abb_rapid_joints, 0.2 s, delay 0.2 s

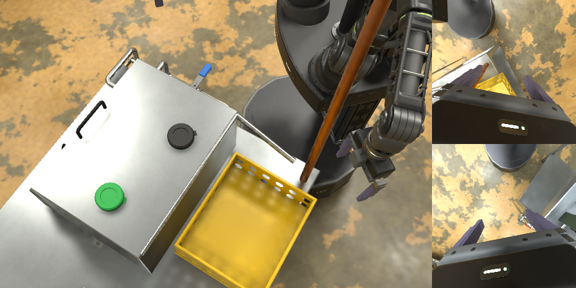R joints -17 25 -11 78 -16 81 10, 549 -198 1068, 0 0 -100, 0 100 0, 110. L joints 56 -24 -7 109 -6 74 -59, 185 530 1087, 11 0 -99, -8 100 -1, 110. Torso joints 538. Camera 593 862 2167, -8 -41 -91, -97 23 -1
T_ROB_R: MoveAbsJ [-17.4,24.8,-10.7,77.7,-15.6,81.0,10.5], vmax, fine, tool0;
T_ROB_R: g_MoveTo 110.0;
T_ROB_L: MoveAbsJ [56.0,-23.9,-7.4,109.0,-6.0,74.1,-59.2], vmax, fine, tool0;
T_ROB_L: g_MoveTo 110.0;
Set_torso [538.0];

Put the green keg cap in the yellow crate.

T_ROB_R: MoveAbsJ [-17.4,24.8,-10.7,77.8,-15.6,80.9,10.5], vmax, fine, tool0;
T_ROB_L: MoveAbsJ [36.3,-41.2,-23.8,122.0,-2.1,74.9,-51.0], vmax, fine, tool0;
